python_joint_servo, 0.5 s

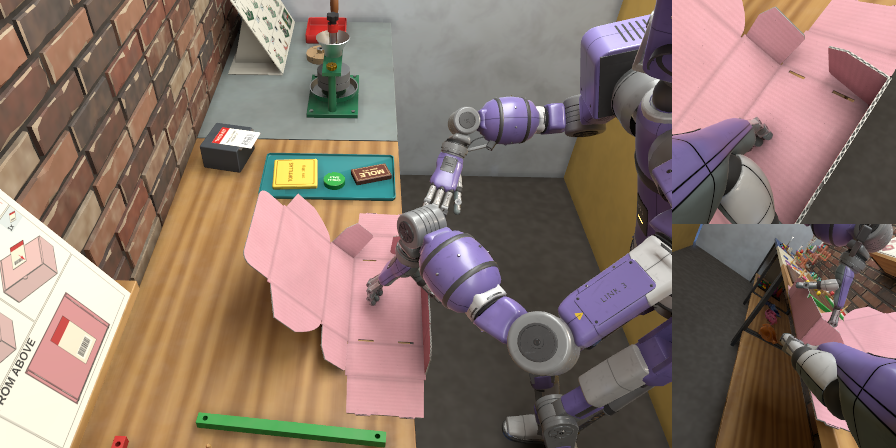R joints 8 43 7 105 83 -70 -74, 358 -279 791, 12 10 -99, 33 93 13, 28, tips 56 104 74, 26 141 101, 4 153 102, -18 144 97. L joints 68 21 -60 93 43 -92 33, 448 38 821, -43 19 -88, -81 35 47, 96, tips 14 13 122, 21 -130 107, 4 -131 108, -13 -131 104. Torso joints 453. Base. Camera 566 803 1752, 4 -73 -69, -100 -5 -1
right.servo_j([0.148, 0.743, 0.118, 1.825, 1.457, -1.218, -1.293])
right.gripper.move(0.028)
right.move_thumb(0.056, 0.104, 0.074)
right.move_index(0.026, 0.141, 0.101)
right.move_middle(0.004, 0.153, 0.102)
right.move_ring(-0.018, 0.144, 0.097)
left.servo_j([1.191, 0.368, -1.055, 1.619, 0.756, -1.600, 0.577])
left.gripper.move(0.096)
left.move_thumb(0.014, 0.013, 0.122)
left.move_index(0.021, -0.130, 0.107)
left.move_middle(0.004, -0.131, 0.108)
left.move_ring(-0.013, -0.131, 0.104)
torso.move(0.453)
base.move(0.000, 0.000, 0.000)

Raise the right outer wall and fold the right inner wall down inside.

right.servo_j([0.252, 0.579, 0.100, 1.406, 1.616, -1.157, -1.834])
right.move_thumb(0.056, 0.104, 0.075)
right.move_index(0.026, 0.144, 0.097)
right.move_middle(0.004, 0.154, 0.102)
left.servo_j([1.194, 0.354, -1.060, 1.576, 0.783, -1.616, 0.558])
left.move_thumb(0.013, 0.011, 0.122)
left.move_middle(0.004, -0.129, 0.111)
